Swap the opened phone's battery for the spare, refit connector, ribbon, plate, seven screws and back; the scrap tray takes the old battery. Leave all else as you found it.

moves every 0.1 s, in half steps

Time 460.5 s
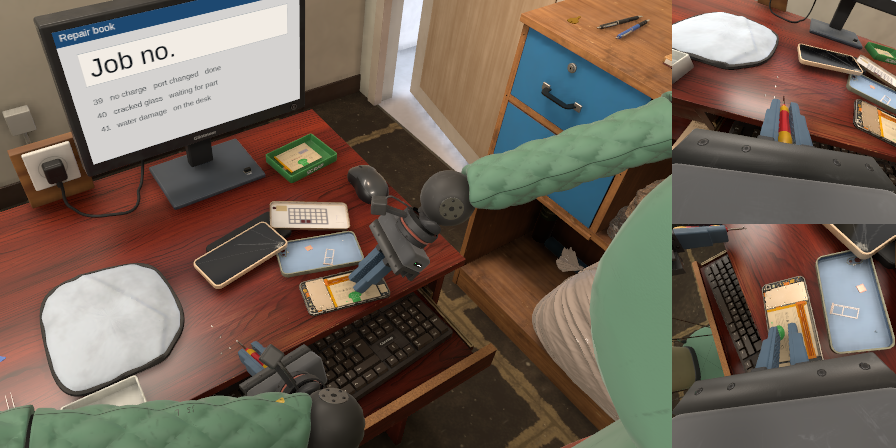C546 R514706412437574478467500594013e662611423 L472705378444543571578499563013e387650301

L498468517462488449500e477480475
L502470523456482438500e481484479
L503472527452476433500
L504476530450466433500
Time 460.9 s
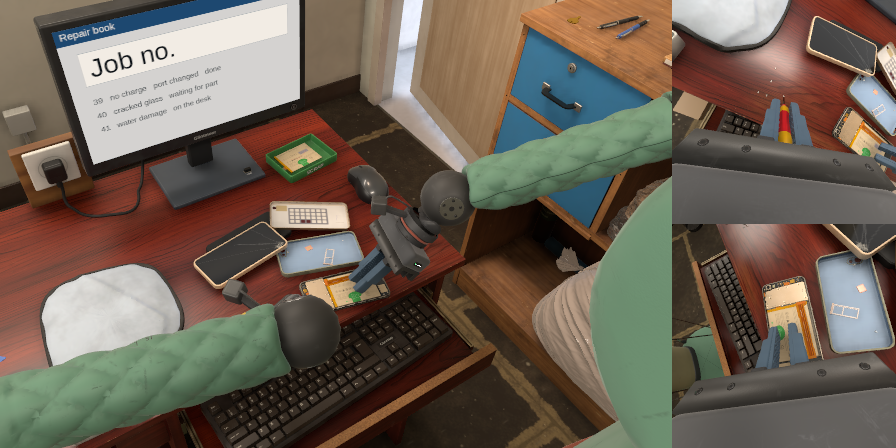C546 R514705412437574478467500594013e663611423 L472699383463581546566489574013e383647296

L505480534451458434500
L513484537454440440500
L517486541458422448500
L527488539475406465500
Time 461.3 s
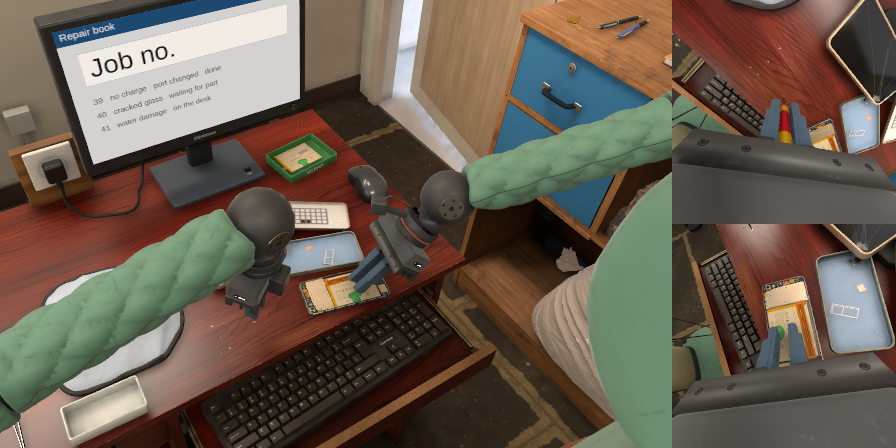C546 R514705412437574478467500594013e663611423 L474696392494600506525496597013e389654300

L532492536490396484500e553548540
R501496496 L538494533498394499500
L541494535500390500500
L542496537500388500500
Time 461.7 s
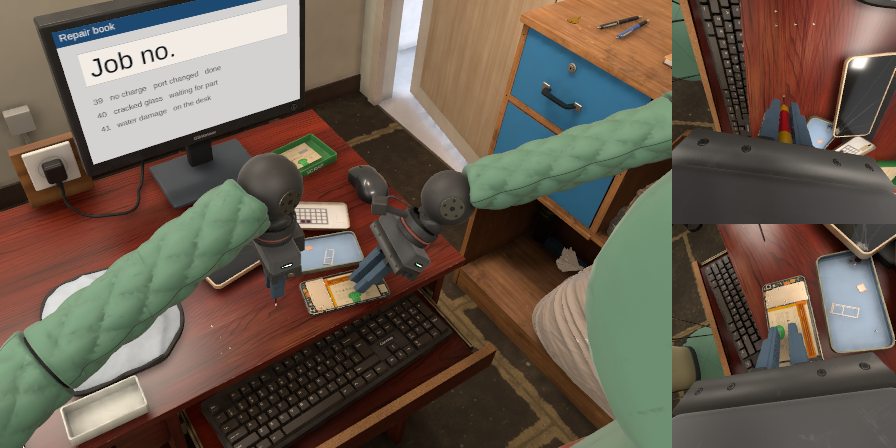C546 R514705412437574478467500594013e663611423 L482694400500600499448501586013e400664308

L538498535500392500500
R497502497 L538498535502390501500
R497506497 L539500534502388501500
R500508497 L538502533500388500500
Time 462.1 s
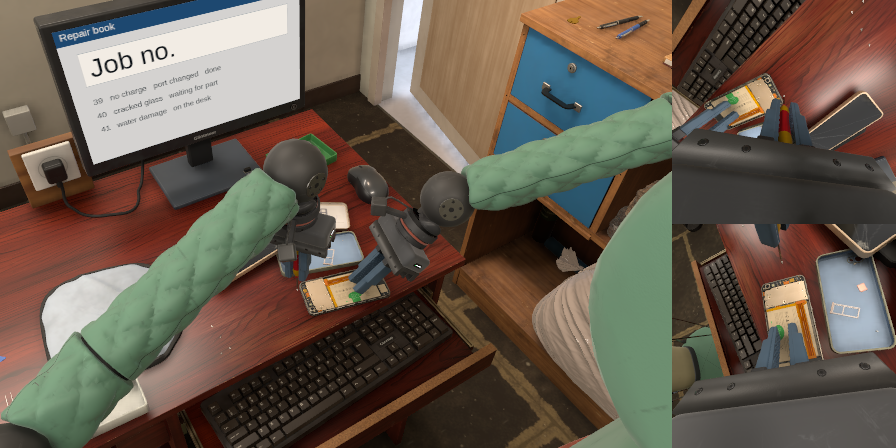C546 R513706412437574478467500594013e662611423 L490695408500600499402500522013e415676314

R501508496e489500506 L536502531500386500500
R501508496e489500506 L529502528500388500500
R501508496 L523504522502390501500e575544512
R501510496 L520508517502390501500e556530509
